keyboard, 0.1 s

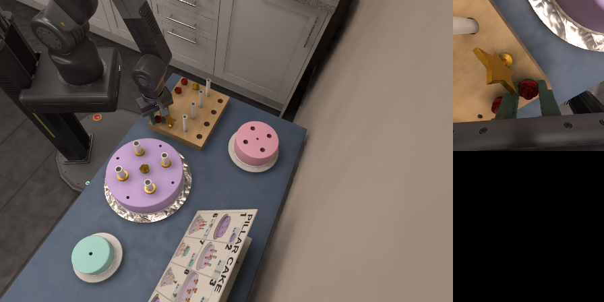R -157 818 554, 0 100 0, -81 0 -58, 26. Base. Camera 869, 9 88 47, 99 -11 0

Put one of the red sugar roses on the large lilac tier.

> r4 x6
